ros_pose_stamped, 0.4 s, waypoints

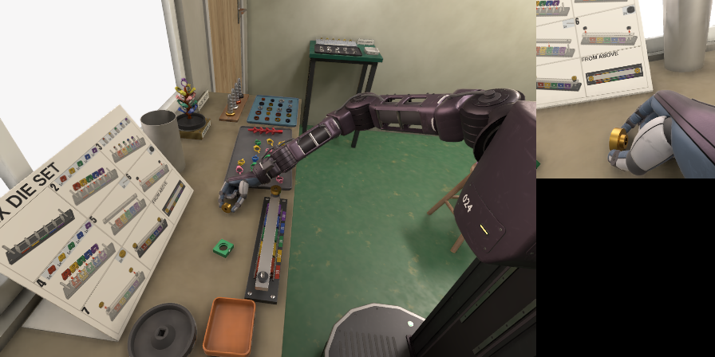R 602 -172 16, 26 73 -63, 94 -33 0, 15, tips 12 21 104, 12 59 106, 6 38 55, -9 36 48, -19 34 44. Camera 444 370 568, 7 -77 -63, -99 -12 3
pose: {position: {x: 0.6015, y: -0.1722, z: 0.0162}, orientation: {x: -0.736, y: -0.522, z: -0.351, w: 0.249}}
gripper: {position: 0.0146}
thumb: {thumb_x: 0.0121, thumb_y: 0.0211, thumb_z: 0.1042}
index: {index_x: 0.0120, index_y: 0.0589, index_z: 0.1056}
middle: {middle_x: 0.0056, middle_y: 0.0377, middle_z: 0.0545}
ring: {ring_x: -0.0087, ring_y: 0.0357, ring_z: 0.0481}
little: {little_x: -0.0186, little_y: 0.0344, little_z: 0.0438}

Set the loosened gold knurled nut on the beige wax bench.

pose: {position: {x: 0.6014, y: -0.1720, z: 0.0159}, orientation: {x: -0.736, y: -0.523, z: -0.351, w: 0.249}}
gripper: {position: 0.0246}
thumb: {thumb_x: 0.0121, thumb_y: 0.0140, thumb_z: 0.1042}
index: {index_x: 0.0120, index_y: 0.0653, index_z: 0.1057}
middle: {middle_x: 0.0055, middle_y: 0.0372, middle_z: 0.0593}
ring: {ring_x: -0.0087, ring_y: 0.0347, ring_z: 0.0510}
little: {little_x: -0.0182, little_y: 0.0339, little_z: 0.0464}
